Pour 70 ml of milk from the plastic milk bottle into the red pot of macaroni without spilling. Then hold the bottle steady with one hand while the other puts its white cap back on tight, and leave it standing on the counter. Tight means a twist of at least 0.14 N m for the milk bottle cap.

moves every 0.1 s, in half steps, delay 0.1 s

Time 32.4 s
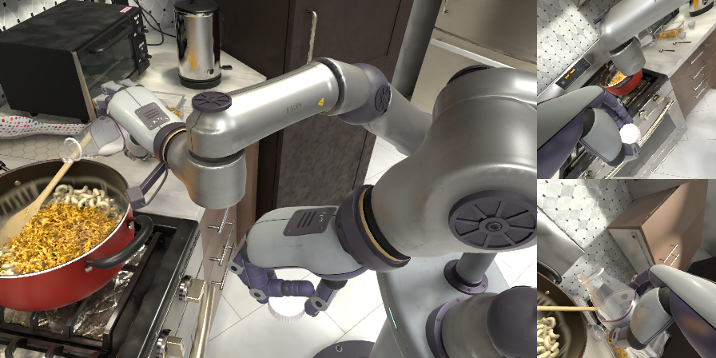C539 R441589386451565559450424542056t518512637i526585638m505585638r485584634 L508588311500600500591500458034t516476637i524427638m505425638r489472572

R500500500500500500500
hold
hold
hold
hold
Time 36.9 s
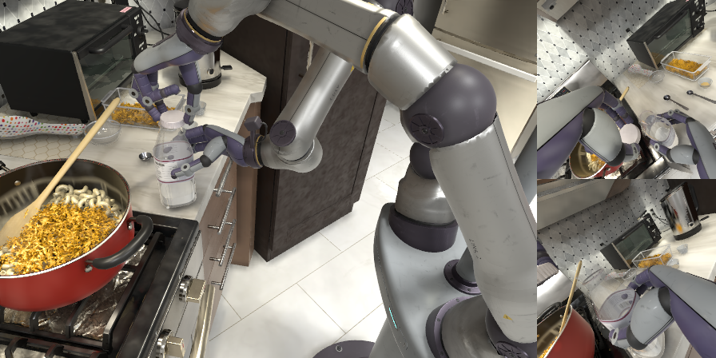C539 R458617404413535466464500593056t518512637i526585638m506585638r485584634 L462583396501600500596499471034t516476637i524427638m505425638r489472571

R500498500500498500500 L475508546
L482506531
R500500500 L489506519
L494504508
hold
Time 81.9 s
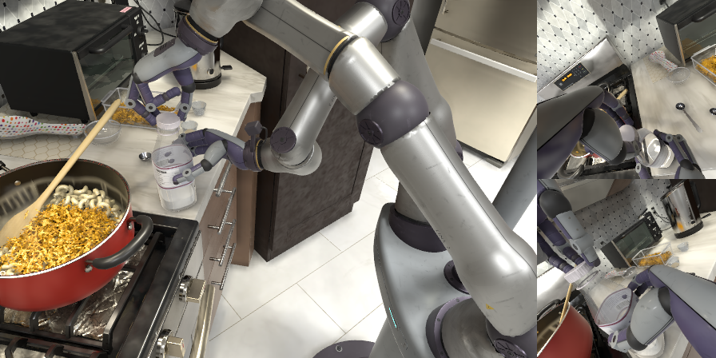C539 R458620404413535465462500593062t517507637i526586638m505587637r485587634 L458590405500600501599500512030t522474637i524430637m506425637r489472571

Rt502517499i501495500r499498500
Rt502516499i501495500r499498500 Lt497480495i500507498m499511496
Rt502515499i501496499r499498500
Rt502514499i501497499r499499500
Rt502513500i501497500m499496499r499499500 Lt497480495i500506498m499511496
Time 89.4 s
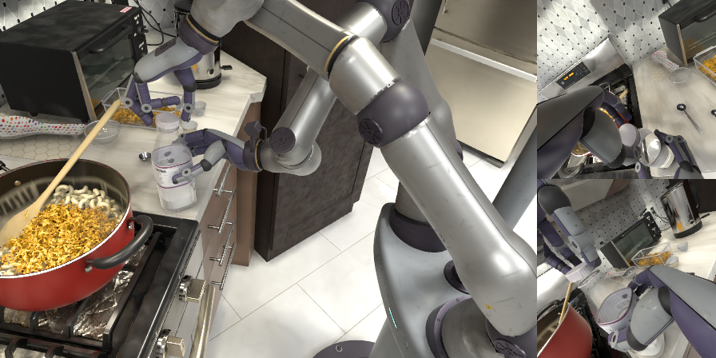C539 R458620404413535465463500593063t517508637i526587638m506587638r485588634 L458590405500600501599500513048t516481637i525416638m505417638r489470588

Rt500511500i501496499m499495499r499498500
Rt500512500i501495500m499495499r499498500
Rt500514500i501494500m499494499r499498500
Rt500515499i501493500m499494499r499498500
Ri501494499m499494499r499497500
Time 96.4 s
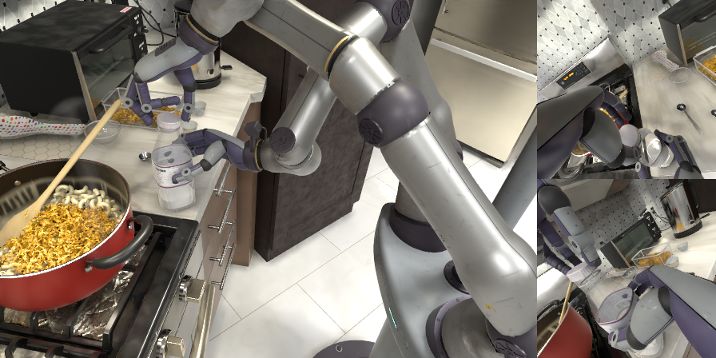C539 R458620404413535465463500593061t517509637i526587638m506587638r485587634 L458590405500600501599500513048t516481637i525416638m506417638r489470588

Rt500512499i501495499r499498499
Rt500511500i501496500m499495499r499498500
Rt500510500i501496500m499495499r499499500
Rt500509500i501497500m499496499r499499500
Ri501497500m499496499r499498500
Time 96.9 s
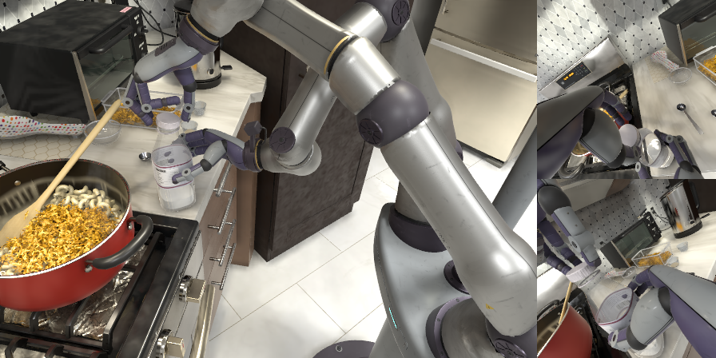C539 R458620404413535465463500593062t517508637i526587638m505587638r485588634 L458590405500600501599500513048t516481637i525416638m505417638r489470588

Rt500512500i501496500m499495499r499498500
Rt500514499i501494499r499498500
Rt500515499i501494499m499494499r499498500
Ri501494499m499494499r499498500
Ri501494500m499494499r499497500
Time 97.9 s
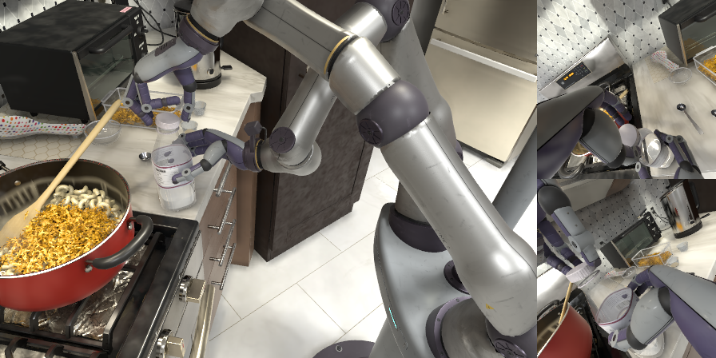C539 R458620404413535465463500593062t517509637i526587638m506587638r485588634 L458590405500600501599500513048t516481637i525416638m506417638r489470588

Rt501514499i501494499m499494499r499498500
Ri501494499m499494499r499498500
Ri501495500m499494499r499498500
Rt500512500i501495500m499495499r499498500
Rt500511500i501496500m499495499r499498500
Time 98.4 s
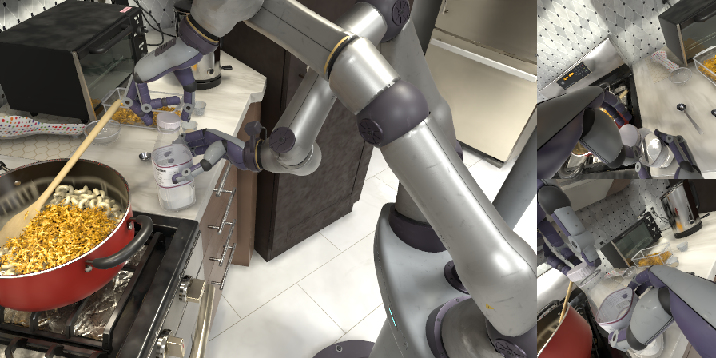C539 R458620404413535465463500593061t517509637i526587638m505587638r485588634 L458590405500600501599500513048t516481637i525416638m505417638r489470588

Rt500510500i501496500m499495499r499498500
Ri501496500m499495499r499498500
Rt500512500i501495500m499495499r499498500
Rt500513499i501494499m499494499r499498499
Rt500514499i501494499m499494499r499498499
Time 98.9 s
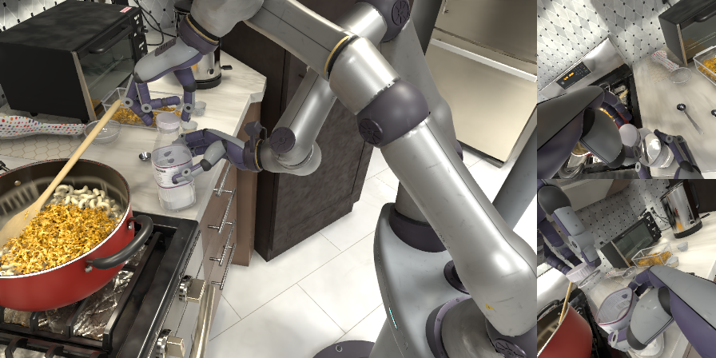C539 R458620404413535465463500593062t517508637i526587638m505587638r485587634 L458590405500600501599500513048t516481637i525416638m506417638r489470588

Ri501494499m499494499r499498500
Ri501495499r499498500
Rt501512500i501496500m499495499r499498500
Rt501511500i501496500m499495499r499498500
Rt500510500i501496500m499495499r499498500
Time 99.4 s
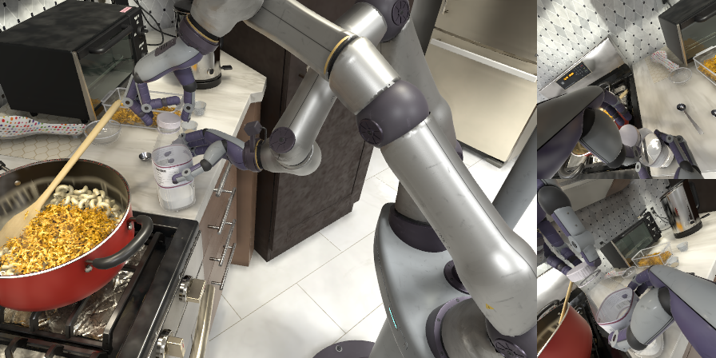C539 R458620404413535465463500593062t517509637i526587638m505587638r485587634 L458590405500600501599500513048t516481637i525416638m505417638r489470588

Ri501496500m499495499r499498500
Rt500512500i501495500m499495499r499498500
Rt500514499i501494499r499498500
Ri501494499m499494499r499498500 L500500500500500502500
Ri501494499r499498500 L502504498496498506500
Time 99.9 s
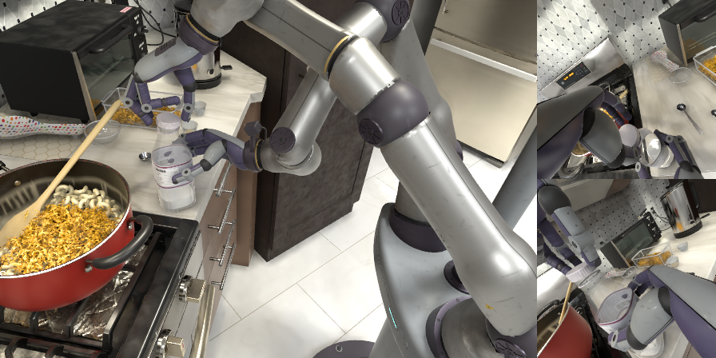C539 R458620404413535465463500593062t517509637i526587638m505587638r485588634 L458590405499600501599500513048t516481637i525416638m506417638r489470588

Ri501495499r499498499 L504506494493498512500
Rt500512500i501495500m499495499r499498499 L504506494491500517500
Rt500511500i501496500m499495499r499498500 L504502496493502518500
Rt500510500i501496500m499495499r499499500 L502502500
Ri501496500m499495499r499499500 L502500498500500504500
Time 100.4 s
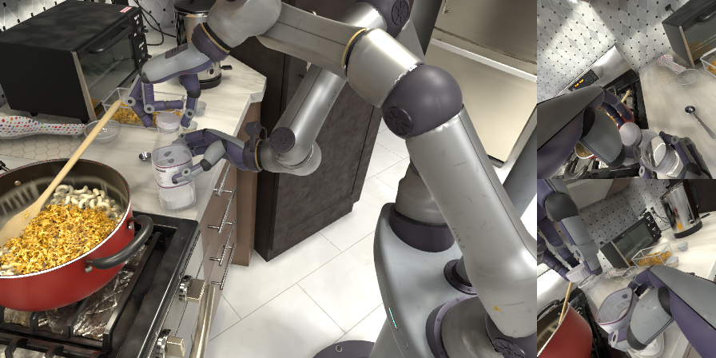C539 R458620404413535465463500593062t517508637i526587638m506587638r485588634 L458591403487599495598514512048t516481637i525416638m505417638r489470588

Rt501512500i501495500m499495499r499498500
Rt501513499i501495499r499498500
Rt501514499i501494499r499498500
Ri501495499r499498500
Ri501495500m499494499r499498500
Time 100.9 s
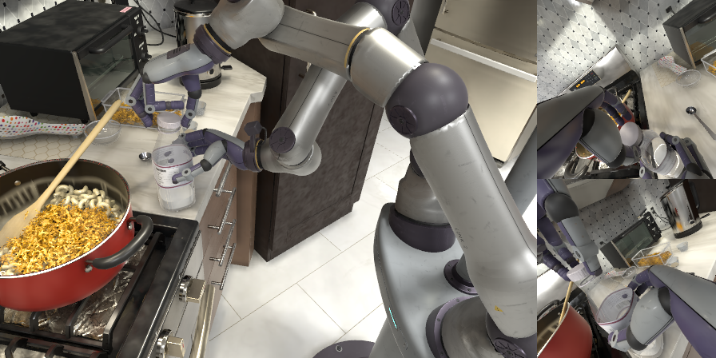C539 R458620404413535465463500593062t517509637i526587638m506587638r485588634 L458591403486599495598514513048t516481637i525416638m506417638r489470588

Rt500511500i501495500m499495499r499498500 Lt500495500i500505500m500505500
Rt500510500i501496500m499495499r499498500
Rt500509500i501496500m499495499r499498500 Lt500495500i500505500m500505500
Ri501496500r499498500 Lt500495500i500504500m500505500
Rt500511500i501496500m499495499r499498500 Lt500499500i500504500m500505500
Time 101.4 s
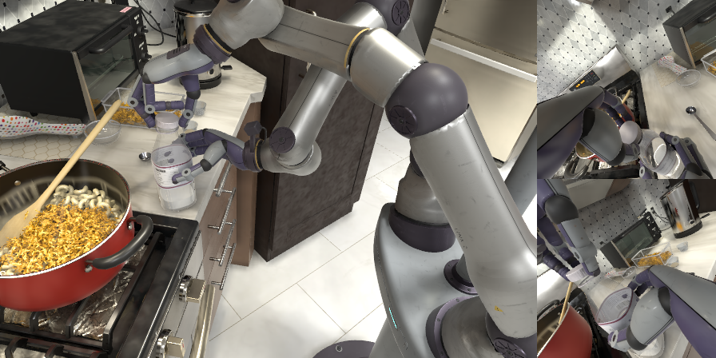C539 R458620404413535465463500593062t517508637i526587638m506587638r485587634 L458591403486599495598514513037t516476637i525422638m506423638r489470588

Rt500512500i501495500m499495499r499498500 Lt500501500i500499500m500505500
Rt500513499i501495499r499498499 Lt501492498i500503499m500503498r500500499
Rt500514499i501494499m499494499r499498499 Lt502481496i499507498m500506497r500501495
Ri501494499r499498500 Lt502477494i499510498m500508496
Rt500513500i501495500r499498500 Lm500509497r500501495
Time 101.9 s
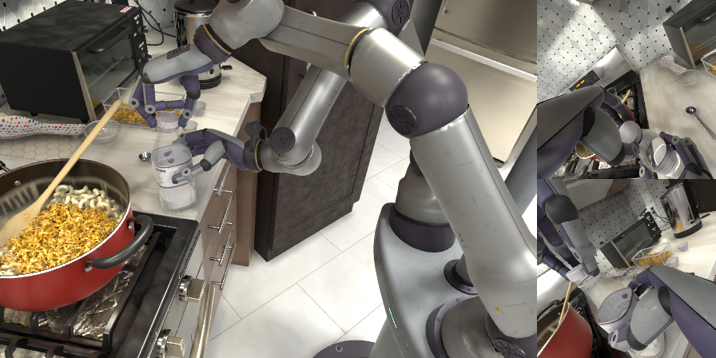C539 R458620404413535465463500593062t517509637i526587638m506587638r485587634 L458591403487599495598514513034t517474637i525423638m505425637r489470584

Rt500511500i501495500m499495499r499498500 Li499510498m500510497r500501495
Rt500510500i501496500m499495499r499498500 Li499511497r500501495
Ri501496500m499495499r499498500 Lt501479495i499512497m500511496r500501495
Ri501496500m499495499r499498500 Lr500501495
Rt500512499i501495499r499498500 Lr500501495
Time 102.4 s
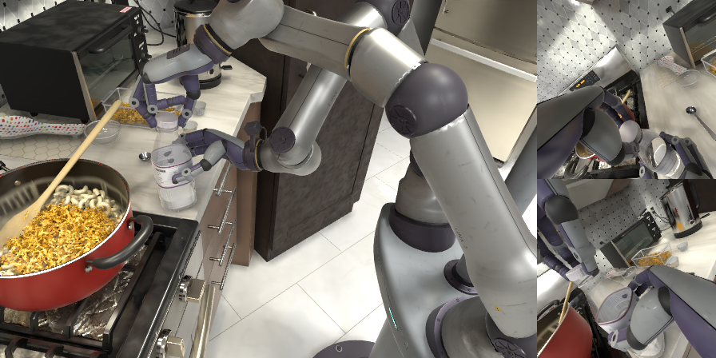C539 R458620404413535465463500593062t517509637i526587638m506587638r485587634 L458591403486599495598514513033t517474636i525423638m505425638r489472576

Ri501495499r499498500 Lt501477494r500500495
Rt500513499i501495499r499498500 Li499512497m500511496r500500496
Rt500512500i501495500m499495499r499498500
Rt500511500i501495500m499495499r499498500
Rt499510500i501496500m499495499r499498500
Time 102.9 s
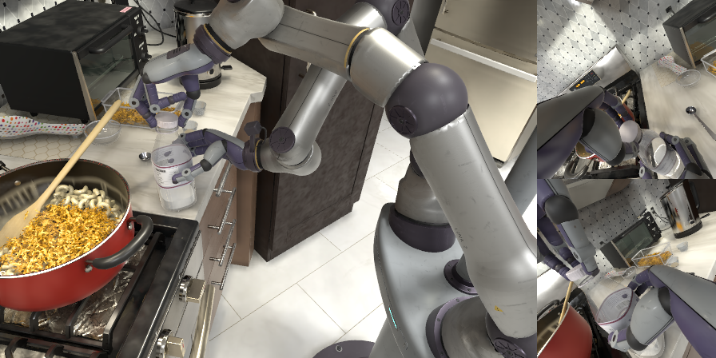C539 R458620404413535465463500593062t517509637i526587638m506587638r485587634 L458591403486599495598514513033t516474637i525423638m506425638r489472571

Ri501496500m499495499r499498500
Ri501496500m499495499r499498500
Rt500511500i501496500m499495499r499498500
Ri501495500m499495499r499498500
Ri501495499m499495499r499498500
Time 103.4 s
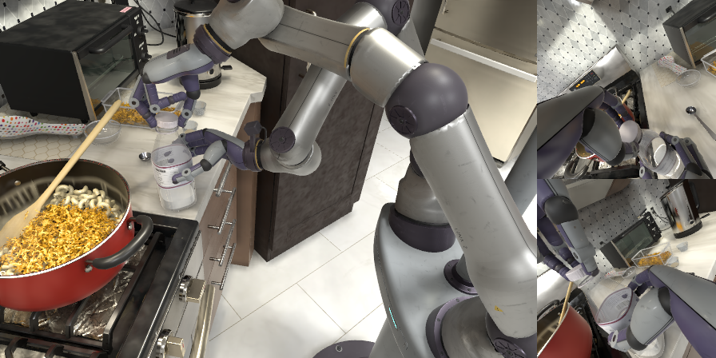C539 R458620404413535465463500593062t517508637i526587638m506587638r485587634 L458591403487599495598514513033t516474636i525423638m505425638r489472571

Rt500512499i501495499m499495499r499498500
Rt500513499i501495499m499495499r499498499
Rt500514499i501494499r499498499
Rt500513500i501495500r499498500
Rt500511500i501496500m499495499r499499500
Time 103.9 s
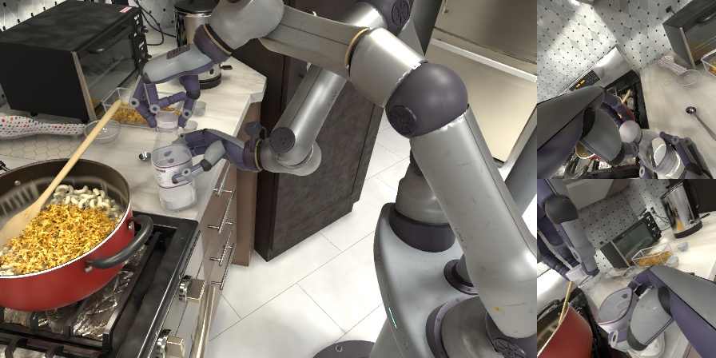C539 R458620404413535465463500593062t517509637i526587638m505587638r485587634 L458591403487599495598514513033t516474636i525423638m505425638r489472571

Rt499510500i501496500m499495499r499499500
Ri501496500m499495499r499498500
Ri501496500m499495499r499498500
Rt500511500i501495500m499495499r499498500
Ri501495500m499495499r499498500
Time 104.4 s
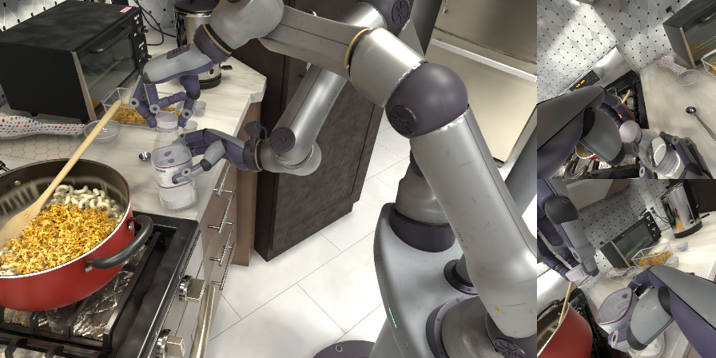C539 R458620404413535465463500593062t517508637i526587638m506587638r485588634 L458591403487599495598514513033t516474636i525423638m506425638r489472571

Rt500512499i501495499r499498500
Rt500513499i501495499m499495499r499498500
Ri501495499r499498500
Rt500512500i501495500m499495499r499498500
Rt499511500i501496500m499495499r499498500
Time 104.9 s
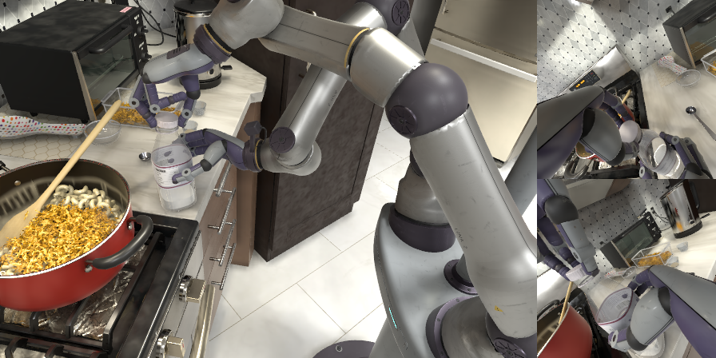C539 R458620404413535465463500593062t517509637i526587638m505587638r485587634 L458591403487599495598514513033t516474636i525423638m505425638r489472571

Rt499510500i501496500r499498500
Rt499509500i501496500r499498500
Rt500510500i501496500r499498500
Rt500511500i501495500r499498500
Rt500512499i501495499r499498500
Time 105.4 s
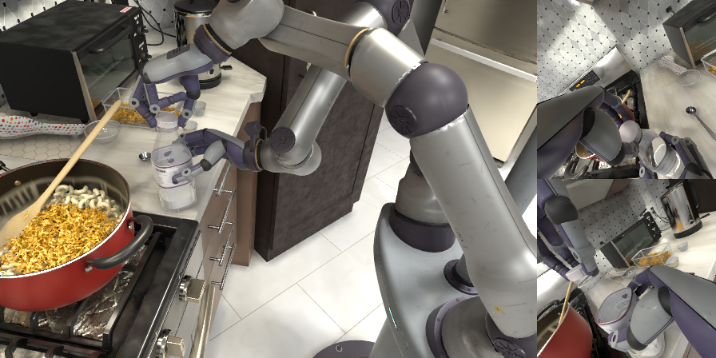C539 R458620404413535465463500593062t517508637i526587638m506587638r485587634 L458591403487599495598514513033t516474636i525423638m505425638r489472571

Rt500513499i501495499r499498500
Ri501495499r499498500
Ri501495500m499495499r499498499
Rt500511500i501496500m499495499r499498499
Rt499509500i501496500r499498500
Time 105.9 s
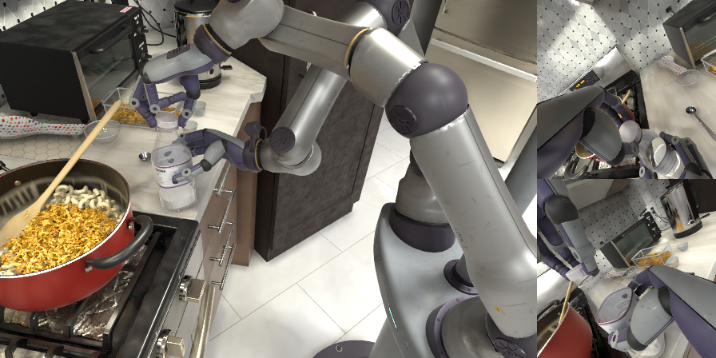C539 R458620404413535465463500593062t517509637i526587638m505587638r485587634 L458591403486599495598514513033t516474636i525423638m505425638r489472571

Ri501497499m499496499r499499500
Ri501497500r499499500
Ri501496500r499498500
Rt500512500i501495500m499495499r499498500
Rt500513500i501494500r499498500
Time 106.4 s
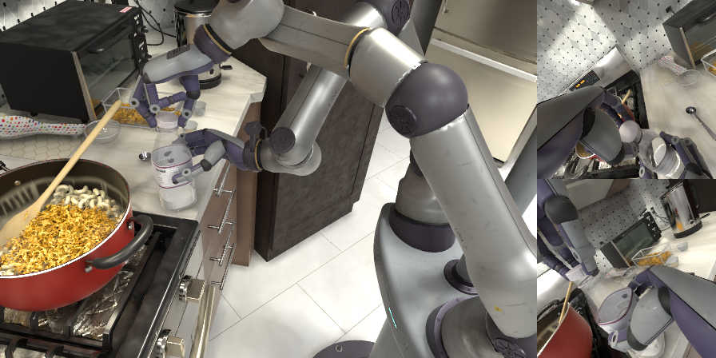C539 R458620404413535465463500593063t517508637i526587638m505587638r485588634 L458591403487599495598514513033t516474636i525423638m505425638r489472571

Ri501494500r499498500
Ri501494499r499498500
Ri501494499m499494499r499498500
hold
Rt500514499i501494499r499498500
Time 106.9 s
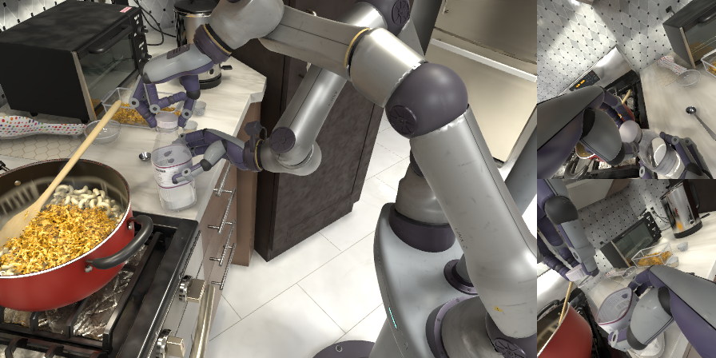C539 R458620404413535465463500593062t517509637i526587638m505587638r485587634 L458591403487599495598514513033t516474636i525423638m506425638r489472571

Ri501494499r499498500
Rt500513499i501495499r499498500
Ri501495500r499498500
Rt499511500i501495500r499498500
Rt499510500i501496500m499495499r499498500
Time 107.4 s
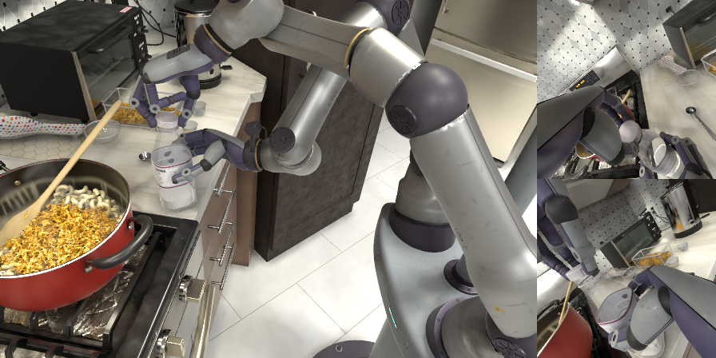C539 R458620404413535465463500593062t517509637i526587638m506587638r485587634 L458591403486599495598514513033t516474636i525423638m506425638r489472571

Rt499509500i501496500r499498500
Rt500510500i501496500r499498500
Rt500512500i501495500r499498500
Rt500514499i501494499r499498500
Ri501494499r499498499
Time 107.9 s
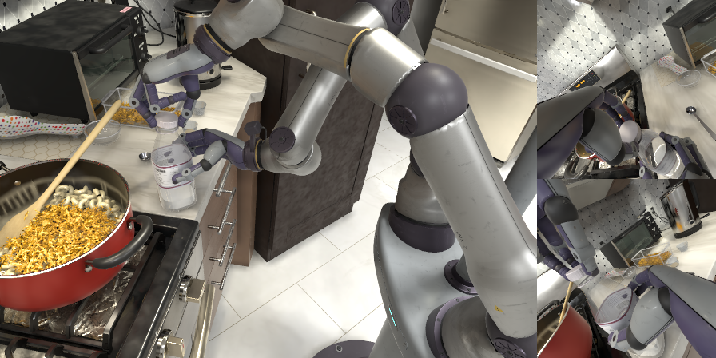C539 R458620404413535465463500593062t517508637i526587638m505587638r485587634 L458591403486599495598514513033t516474636i525423638m506425638r489472571

Ri501494499r499498499
Rt500513500i501495500r499498500
Rt499511500i501496500r499498500
Rt499510500i501496500r499499500
Ri501496500r499498500
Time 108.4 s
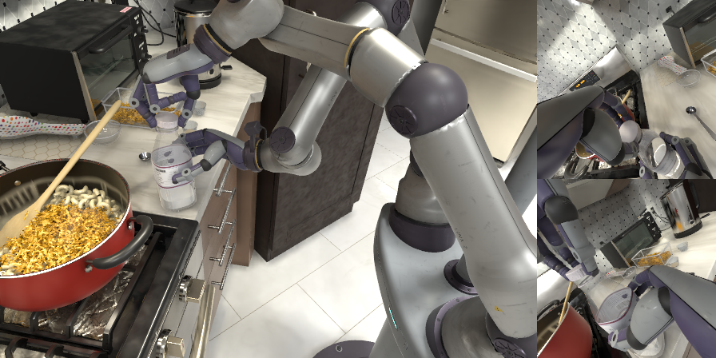C539 R458620404413535465463500593062t517509637i526587638m506587638r485587634 L458591403486599495598514513033t516474636i525423638m506425638r489472571

Rt500511500i501495500r499498500
Rt500513499i501494499r499498500
Rt500514499i501494499m499494499r499498500
Ri501494499r499498500
Rt500513500i501495500r499498500
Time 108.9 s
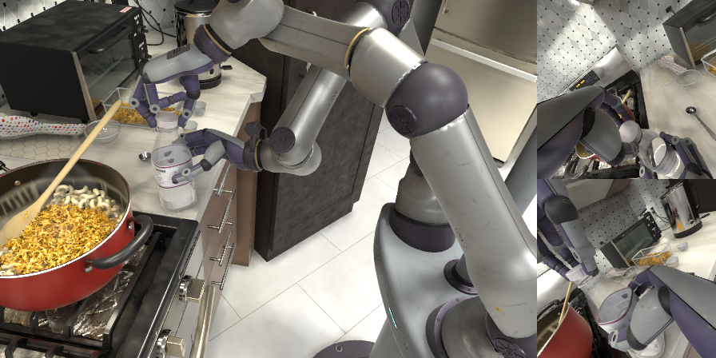C539 R458620404413535465463500593062t517509637i526587638m505587638r485587634 L458591403487599495598514513033t516474636i525423638m506425638r489472571

Rt499511500i501495500m499495499r499498500
Ri501496500m499495499r499498500
Ri501496500m499495499r499498500
Rt500513499i501495499m499495499r499498500
Ri501494499m499494499r499498500
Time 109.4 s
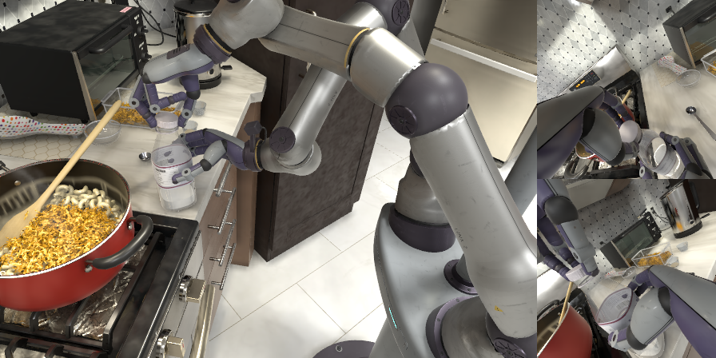C539 R458620404413535465463500593062t517509637i526587638m506587638r485587634 L458591403486599495598514513033t516474636i525423638m506425638r489472571

Ri501494499r499498500
Ri501495500r499498500
Rt500511500i501496500m499495499r499498500
Rt499510500i501496500m499495499r499498500
Ri501496500m499495499r499498499
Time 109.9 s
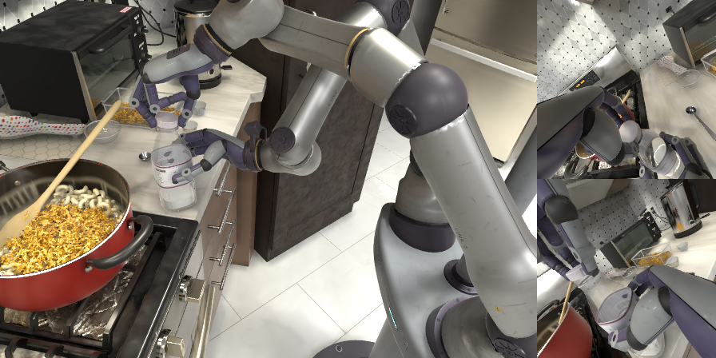C539 R458620404413535465463500593062t517509637i526587638m505587638r485587634 L458591403486599495598514513033t516474636i525423638m505425638r489472571

Ri501496500r499498499
Ri501496500r499498500
Rt500513499i501495499r499499500
Ri501495499r499498500
Ri501495499r499498500
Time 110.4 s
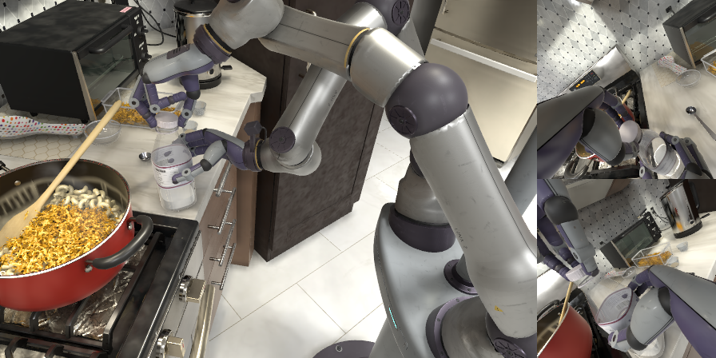C539 R458620404413535465463500593062t517509637i526587638m506587638r485588634 L458591403487599495598514513033t516474636i525423638m506425638r489472571

Rt500512500i501495500m499495499r499498500
Rt500510500i501496500m499495499r499498500
Ri501496500r499498500
Ri501496500r499498500
Ri501496500r499498500
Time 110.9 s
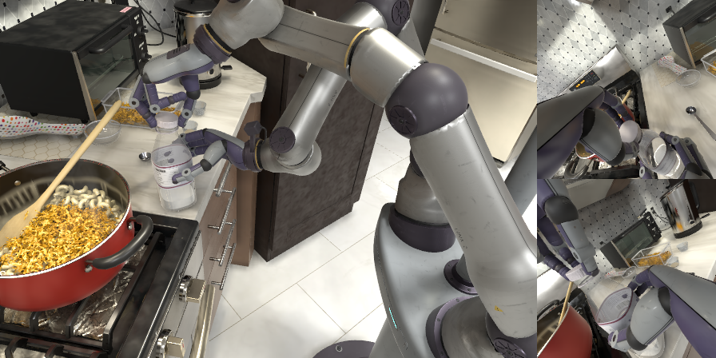C539 R458620404413535465463500593062t517508637i526587638m505587638r485587634 L458591403487599495598514513033t516474636i525423638m506425638r489472571

Ri501495500m499495499r499498500
Ri501495499m499495499r499498500
Ri501496499m499495499r499498500
Ri501496500m499495499r499498500
Rt500512500i501495500m499495499r499498500
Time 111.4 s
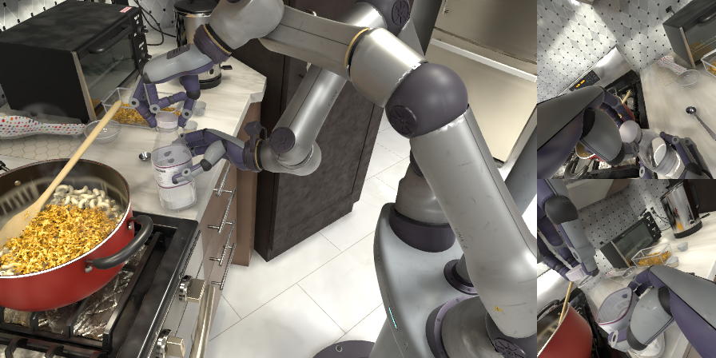C539 R458620404413535465463500593062t517508637i526587638m505587638r485587634 L458591403487599495598514513033t516474636i525423638m506425638r489472571

Rt500513500i501494500r499498500
Ri501495499r499498500
Ri501494499r499498499
Rt500514499i501494499m499494498r499498499
Rt500515499i501493499r499498500
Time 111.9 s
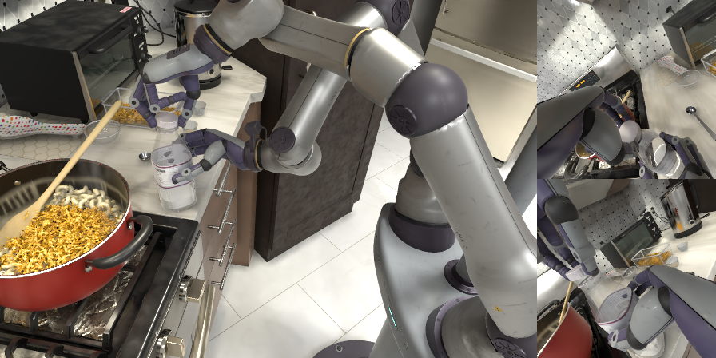C539 R458620404413535465463500593062t517509637i526587638m506587638r485587634 L458591403487599495598514513033t516474636i525423638m505425638r489472571

Ri501493500m499494499r499498500
Ri501494499m499494499r499498500
Rt499513499i501494499m499494499r499498500
Rt499512499i501495499r499498500
Ri501495500m499495499r499498500
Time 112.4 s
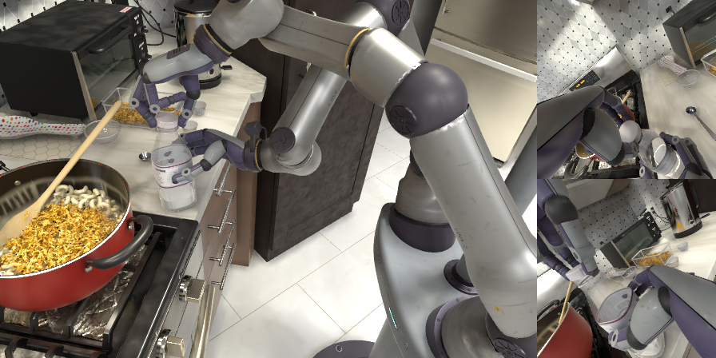C539 R458620404413535465463500593061t517509637i526587638m506587637r485587634 L458591403487599495598514513033t516474636i525423638m506425638r489472571

Rt499511500i501496500m499495499r499498500
Rt500510500i501496500m499495499r499498500
Ri501496500r499498500 Lt501478495i499513497
Rt500511500i501496500m499495499r499498500
Rt500513499i501495499m499495499r499498500
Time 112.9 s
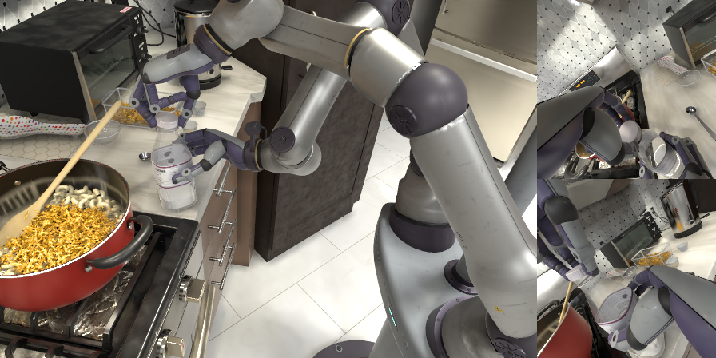C539 R458620404413535465463500593062t517508637i526587638m506587638r485587634 L458591403486599495598514513033t516474637i525424638m505425638r489472571

Ri501494499m499495499r499498500
Rt500514499i501494499m499494499r499498500 L498500500500500498500
Ri501494500m499494499r499498500 L496500498502500496500
Rt500513500i501495500m499495499r499498500 L494500496504500494500
Rt499511500i501495500m499495499r499498500 L494500496504500494500
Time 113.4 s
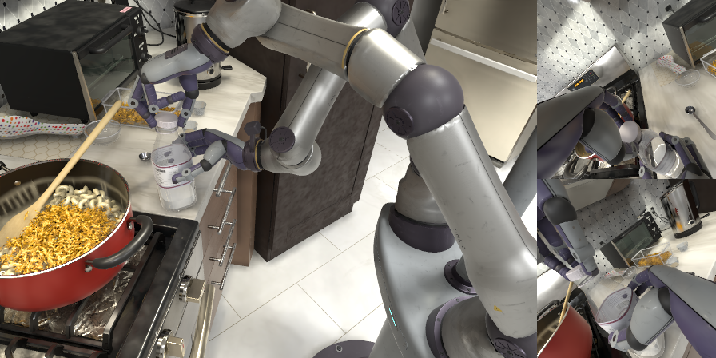C539 R458620404413535465463500593062t517509637i526587638m505587638r485587634 L458591403489599496599511513033t516475637i525424638m506426638r489472571

Rt499510500i501496500m499495499r499498500 L496500498504500496500
Ri501496500m499495499r499498500
Rt500511499i501496499m499495499r499498500
Rt500513499i501495499m499495499r499498500
Ri501494499r499498499
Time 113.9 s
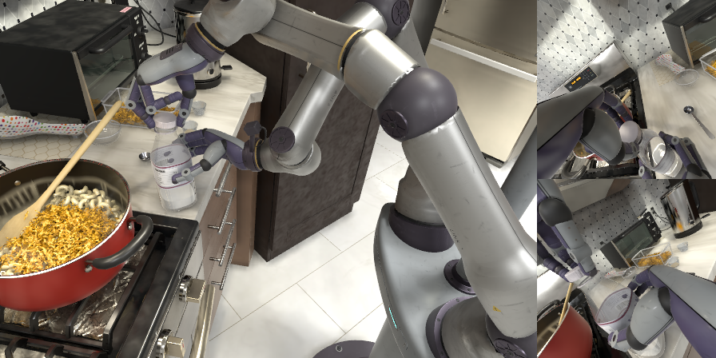C539 R458620404413535465463500593062t517509637i526587638m505587638r485587634 L457591403491600498599509513033t516475637i525424638m506426637r489472571

Ri501495500m499495499r499498499
Rt499512500i501495500m499495499r499498500 L500500500
Rt499511500i501495500m499495499r499499500
Ri501496500m499495499r499499500
Ri501496499m499495499r499499500
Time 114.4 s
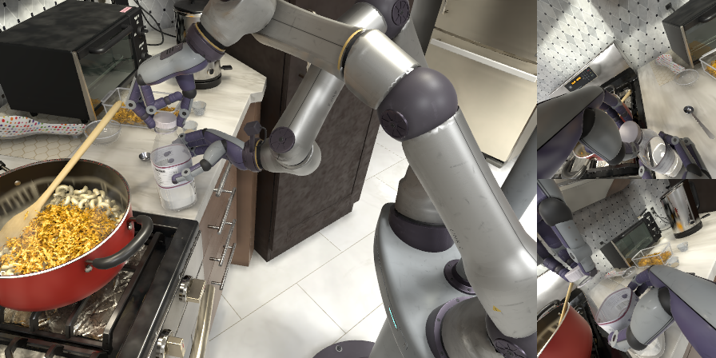C539 R458620404413535465463500593062t517509637i526587638m505587638r485587634 L457591403491600498599509513033t516475637i525424638m505426637r489472571

Ri501495499m499495499r499498500
Rt499512499i501495499m499495499r499498500
Rt499514499i501494500m499494499r499498500
Ri501494500m499494499r499498500
Ri501494500m499494499r499498500 Lt502476493
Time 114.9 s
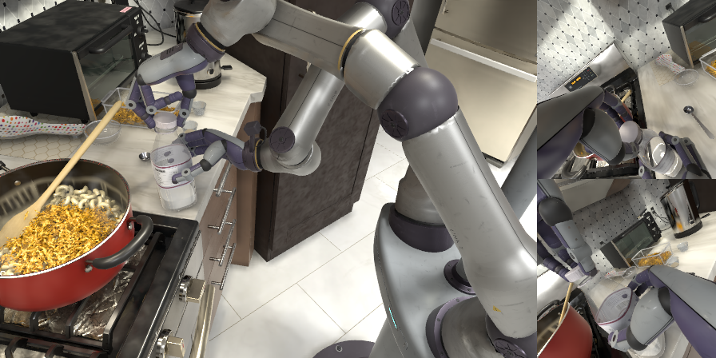C539 R458620404413535465463500593062t517509637i526587638m506587638r485587634 L457591403491600498599509513033t516475637i525424638m506426637r489472571

Rt499513500i501495500m499495499r499498500
Rt499511500i501495500m499495499r499498500
Rt499510500i501496500m499495499r499498500
Ri501496499m499495499r499498500
Ri501496499m499495499r499498500
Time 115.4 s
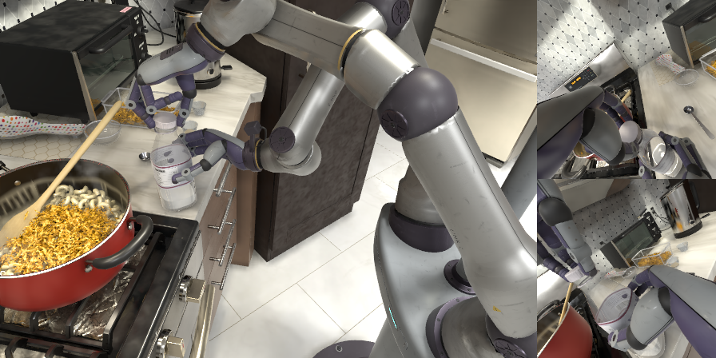C539 R458620404413535465463500593062t517508637i526587638m505587638r485587634 L457591403491600498599509513033t516475637i525424638m506426637r489472571

Rt499513499i501494499m499495499r499498500
Rt499516499i501493499m499494499r499498500
Ri501493500m499494499r499497500
Ri501493500m499494499r499497499
Rt499514499i501494499r499497499
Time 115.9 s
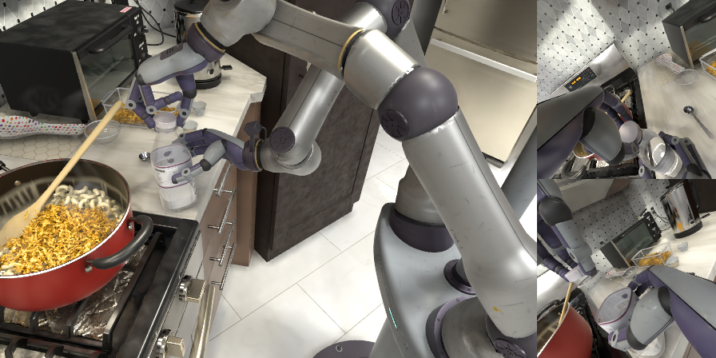C539 R458620404413535465463500593061t517509637i526587638m506587638r485587634 L457591403491600498599509513033t516474637i525424638m505426637r489472571

Rt499513499i501495499r499498500
Rt499511500i501496500m499495499r499499500
Rt499510500i501496500m499495499r499499500
Ri501496500r499498500
Ri501496499m499495499r499498500
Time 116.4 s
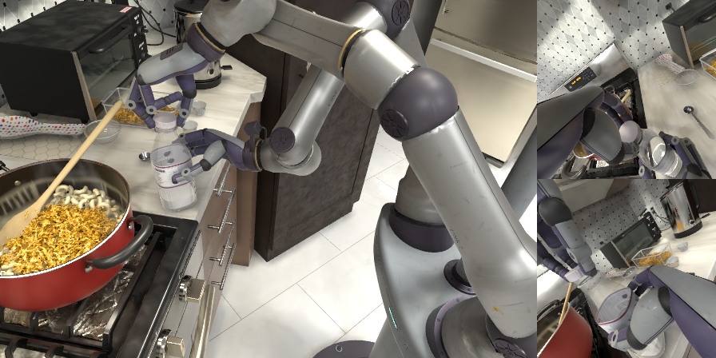C539 R458620404413535465463500593062t517509637i526587638m506587638r485587634 L457591403491600498599509513033t516474637i525424638m506426637r489472571

Rt499513499i501495499m499495499r499498500
Rt499515499i501493499m499494499r499498500
Rt499516499i501493500m499494499r499498500
Ri501493500m499494499r499498500
Rt499514499i501494499r499498500
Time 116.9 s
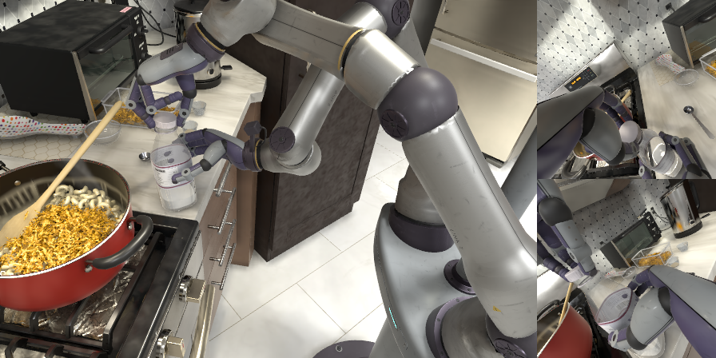C539 R458620404413535465463500593061t517509637i526587638m505587638r485587634 L457591403491600498599509513033t516474637i525424638m506426637r489472571

Rt499512499i501495499r499498500
Ri501495500m499495499r499498500
Rt499510500i501496500m499495499r499498500
Ri501496500m499495499r499498500
Rt499509500i501496500m499496499r499498499
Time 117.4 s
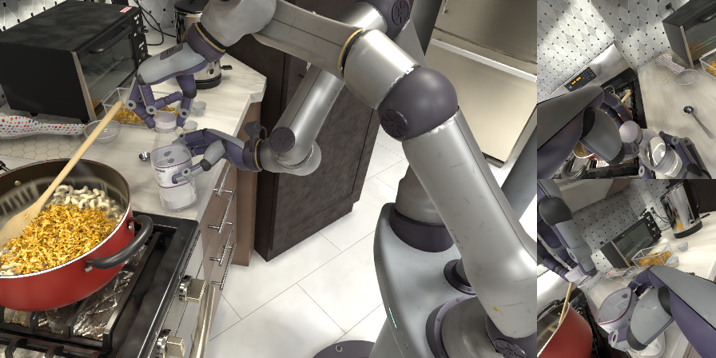C539 R458620404413535465463500593062t517509637i526587638m506587638r485587634 L457591403491600498599509513033t516474637i525424638m505426637r489472571

Ri501496500r499498499
Rt499513499i501494499m499495499r499498500
Rt499515499i501493499m499494499r499498500
Ri501494499r499498500
Rt499513499i501494499r499498500 L500500500500500498500
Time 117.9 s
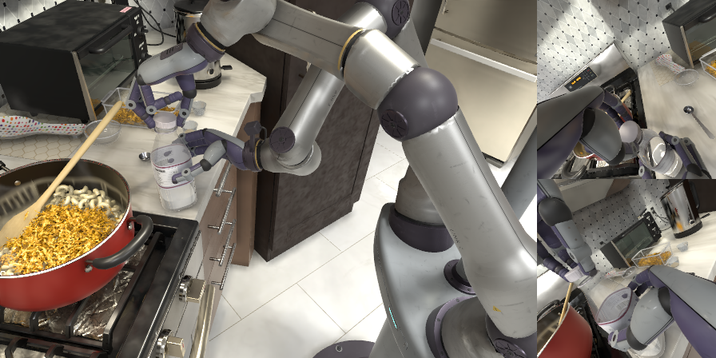C539 R458620404413535465463500593062t517509637i526587638m505587638r485587634 L457591403491600498599509513033t516474637i525424638m505426637r489472571

Ri501495500r499498500 L500500500502500496500
Rt499511500i501495500m499495499r499498500 L498502498504500496500
Rt499510500i501496500r499498500 L498502498504500494500
Rt499509500i501496500r499498500 L498502500504500494500
Rt499510500i501496500r499498500 L500504500502500494500
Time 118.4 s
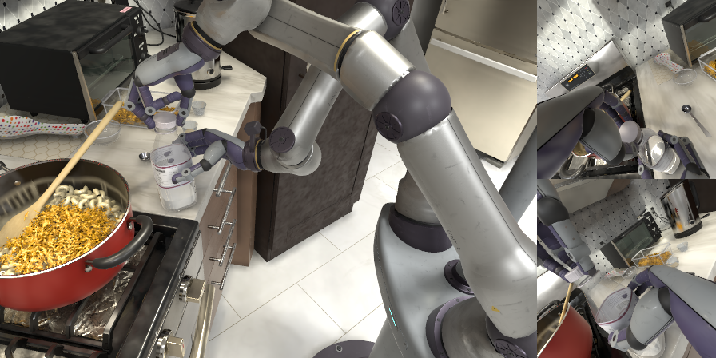C539 R458620404413535465463500593062t517508637i526587638m505587638r485587634 L457591403496600501599504513033t516474637i525424638m506426637r489472571

Rt499512500i501495500r499498500 L500504500502500496500
Rt499514499i501494499r499498500 L500506500502500496500
Rt499515499i501493499m499494499r499498500 L500506498502498496500
Ri501493499m499494499r499497499 L500508500
Rt499514499i501494499r499497499
